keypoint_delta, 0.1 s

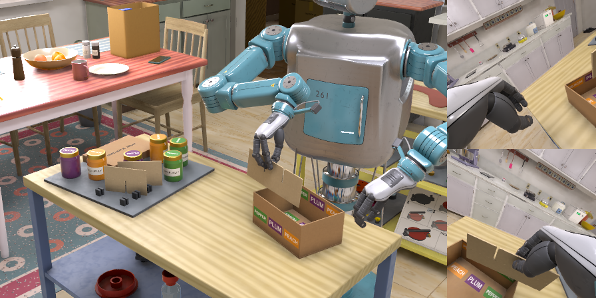R 129 663 1418, 5 96 -27, -84 -11 -54, 0, tips 15 38 124, 21 51 126, 4 53 124. L 332 683 1173, -23 96 15, 81 10 58, 20, tips 15 -29 124, 21 -64 125, 4 -65 125. Base. Camera 854, 0 40 92, 100 -1 0

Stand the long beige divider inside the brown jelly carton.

R549502486502500502493500498t501509497i500494498m500498499 L500500500497500498504501503t500500500i500501499m500500500 B500500500
